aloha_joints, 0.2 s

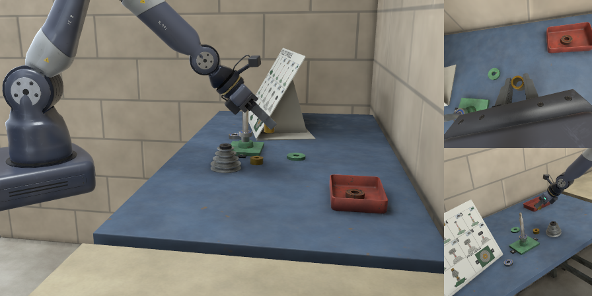R joints 29 35 100 -1 0 0, 550 -274 130, 62 -35 -70, -48 -88 1, 25. Torso joints 472. Base. Camera -176 -1168 382, 53 81 -27, 84 -55 -1
[0.510, 0.606, 1.738, -0.021, 0.004, 0.006, 0.22, 0.472, 0.000, 0.000, 0.000]

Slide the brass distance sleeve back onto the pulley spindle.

[0.438, 0.521, 1.738, 0.001, 0.088, -0.012, 0.02, 0.472, 0.000, 0.000, 0.000]
